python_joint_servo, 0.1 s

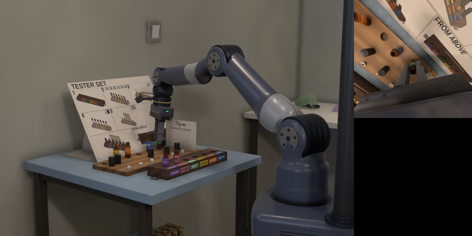R joints 33 63 34 6 81 -76, 618 -332 857, 8 7 -99, 67 -74 0, 19. Torso joints 409. Base. Camera -87 1387 1240, 34 -93 -16, -94 -34 0
arm.servo_j([0.572, 1.108, 0.596, 0.104, 1.410, -1.320])
arm.gripper.move(0.019)
torso.move(0.409)
base.move(0.000, 0.000, 0.000)

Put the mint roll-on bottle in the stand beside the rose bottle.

arm.servo_j([0.567, 1.047, 0.614, 0.103, 1.452, -1.311])
arm.gripper.move(0.000)
base.move(0.000, 0.000, -0.001)
